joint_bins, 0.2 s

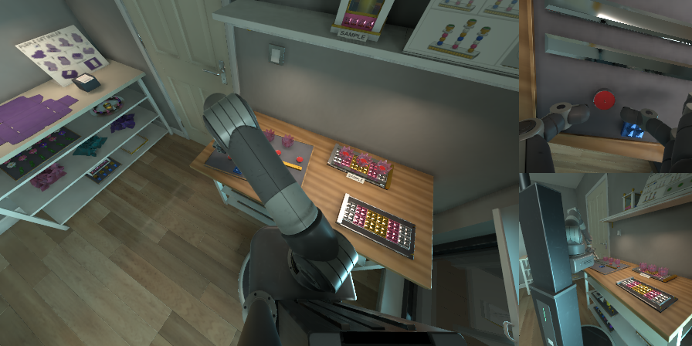R joints -44 55 -20 78 1 62 107, 615 326 53, -2 -5 -100, -23 -97 5, 42, tips 0 -34 158, 30 122 160, 0 31 160, -30 125 157. Torso joints 769. Camera 9 157 823, 53 0 -85, 1 -100 0

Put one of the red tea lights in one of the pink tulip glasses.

129 132 129 128 130 122 129 69 128 128 128 128 128 128 128 128 128 128 128 128 128
